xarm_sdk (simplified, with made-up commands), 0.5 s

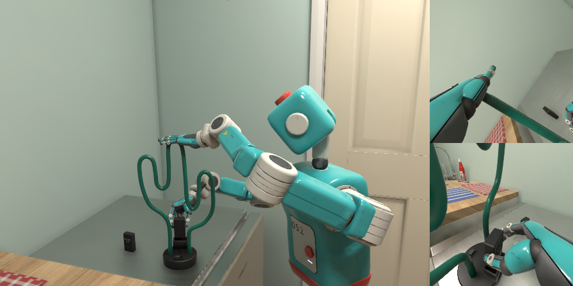R 304 -269 945, 32 70 -64, 91 -42 0, 25, tips 11 13 82, 15 48 83, 5 48 83, -7 28 37, -14 28 33. L 303 -239 1147, 29 -39 -87, -50 72 -49, 20, tips 36 -68 49, 18 -96 63, 2 -101 68, -11 -97 63, -26 -80 57. Camera 627 693 1423, -40 -88 -24, -91 42 -2
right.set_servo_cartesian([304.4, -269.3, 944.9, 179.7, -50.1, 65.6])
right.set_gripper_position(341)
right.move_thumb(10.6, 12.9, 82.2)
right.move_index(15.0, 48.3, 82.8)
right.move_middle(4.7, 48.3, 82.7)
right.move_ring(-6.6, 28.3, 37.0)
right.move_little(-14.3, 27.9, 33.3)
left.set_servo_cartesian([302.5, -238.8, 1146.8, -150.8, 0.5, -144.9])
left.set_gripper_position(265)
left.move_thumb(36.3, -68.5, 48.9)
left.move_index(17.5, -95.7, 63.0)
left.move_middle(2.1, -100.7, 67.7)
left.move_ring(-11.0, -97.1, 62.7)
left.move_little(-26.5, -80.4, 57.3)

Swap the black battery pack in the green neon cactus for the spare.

right.set_servo_cartesian([263.2, -294.3, 952.4, 180.0, -50.1, 62.5])
right.set_gripper_position(142)
right.move_thumb(13.2, 38.9, 72.1)
right.move_index(13.9, 35.2, 78.8)
right.move_middle(3.9, 35.2, 77.6)
right.move_ring(-6.7, 27.7, 36.7)
right.move_little(-14.1, 27.9, 33.2)
left.set_servo_cartesian([302.8, -240.6, 1144.2, -151.6, -0.2, -144.9])
left.set_gripper_position(257)
left.move_thumb(36.3, -68.2, 48.6)
left.move_index(17.4, -95.4, 63.5)
left.move_middle(-0.9, -99.7, 68.7)
left.move_ring(-5.7, -85.1, 74.1)
left.move_little(-26.6, -80.6, 57.3)
